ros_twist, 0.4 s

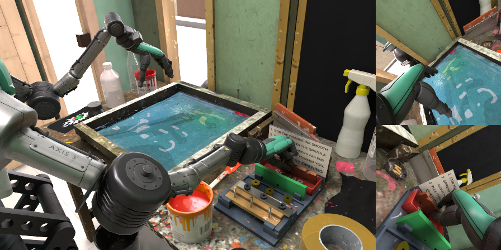R 703 -319 59, 47 -37 -80, 88 22 41, 0, tips 17 41 124, 17 58 125, 7 45 63, -10 43 56, -22 42 50. L 556 125 234, 0 0 -100, -100 0 0, 96, tips 15 12 123, 21 -106 124, 4 -106 125, -13 -107 122, -28 -104 102. Base. Camera 118 -705 597, 48 72 -51, 81 -58 -7

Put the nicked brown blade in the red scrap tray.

right_twist: {linear: {x: 0.002, y: 0.002, z: -0.012}, angular: {x: 0.00, y: 0.00, z: 0.00}}
right_gripper: {position: 0.000}
right_thumb: {thumb_x: 0.000, thumb_y: 0.000, thumb_z: 0.000}
right_index: {index_x: 0.000, index_y: 0.000, index_z: 0.000}
right_middle: {middle_x: 0.000, middle_y: 0.000, middle_z: 0.000}
right_ring: {ring_x: 0.000, ring_y: 0.000, ring_z: 0.000}
right_little: {little_x: 0.000, little_y: 0.000, little_z: 0.000}
left_twist: {linear: {x: 0.000, y: 0.000, z: 0.000}, angular: {x: 0.00, y: 0.00, z: 0.00}}
left_gripper: {position: 0.096}
left_thumb: {thumb_x: 0.000, thumb_y: 0.000, thumb_z: 0.000}
left_index: {index_x: 0.000, index_y: 0.000, index_z: 0.000}
left_middle: {middle_x: 0.000, middle_y: 0.000, middle_z: 0.000}
left_ring: {ring_x: 0.000, ring_y: 0.000, ring_z: 0.000}
left_little: {little_x: 0.000, little_y: 0.000, little_z: 0.000}
cmd_vel: {linear: {x: 0.000, y: 0.000}, angular: {z: 0.000}}
